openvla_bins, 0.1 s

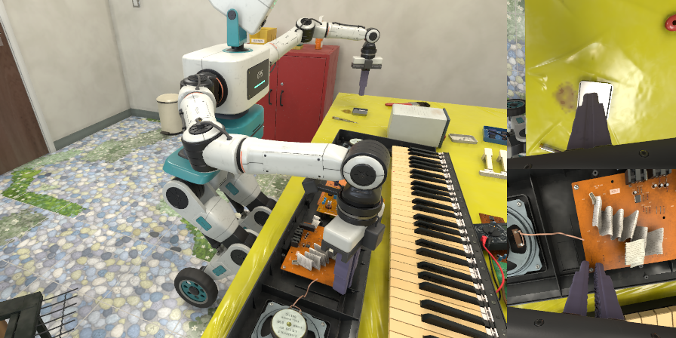R 170 217 585, 1 87 50, 68 -37 64, 9. L 529 -374 1498, 0 87 50, 99 5 -10, 0. Base. Camera 516, 0 -87 -50

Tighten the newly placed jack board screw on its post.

128 128 128 128 128 128 0 128 128 128 128 128 128 0 128 128 128
